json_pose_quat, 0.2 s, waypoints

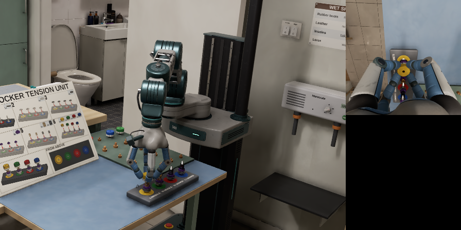R 662 234 85, 0 1 -100, -70 -71 0, 27, tips 0 -23 157, 24 0 157, 0 23 157, -23 0 157. Base. Camera 1753 1059 722, -78 -54 -31, -59 80 9
{"arm": {"position": [0.662, 0.234, 0.085], "rotation": [0.002, -0.926, 0.378, 0.002], "gripper": 0.027, "thumb": [0.000, -0.023, 0.157], "index": [0.024, 0.000, 0.157], "middle": [0.000, 0.023, 0.157], "ring": [-0.023, 0.000, 0.157]}, "base": [0.000, 0.000, 0.000]}

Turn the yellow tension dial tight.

{"arm": {"position": [0.662, 0.234, 0.086], "rotation": [0.002, -0.915, 0.403, 0.003], "gripper": 0.012, "thumb": [0.000, -0.017, 0.155], "index": [0.016, 0.000, 0.154], "middle": [0.000, 0.016, 0.154], "ring": [-0.015, 0.000, 0.154]}, "base": [0.000, 0.000, -0.001]}
